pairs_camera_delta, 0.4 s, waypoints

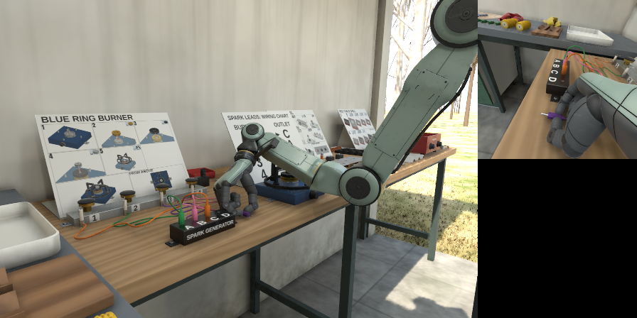R 10 153 819, 25 94 -22, -83 9 -56, 0, tips 23 41 128, 25 66 129, 8 52 86, -13 49 76. Camera 1152, 0 -99 -17

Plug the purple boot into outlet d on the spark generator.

position x=-6 y=-30 z=-5 rotation rx=+7.3 ry=-5.9 rz=+10.0 thumb thumb_x=+0 thumb_y=+5 thumb_z=-2 index index_x=+0 index_y=-4 index_z=-1 middle middle_x=+0 middle_y=+0 middle_z=-7 ring ring_x=+0 ring_y=+1 ring_z=-4
